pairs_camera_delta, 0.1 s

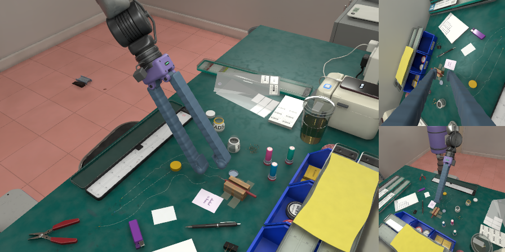R 58 96 922, 50 84 23, -75 28 60, 46. Camera 767, -3 -76 -65

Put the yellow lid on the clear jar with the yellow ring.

position x=-27 y=-9 z=+12 rotation rx=-9.5 ry=-18.2 rz=-5.3
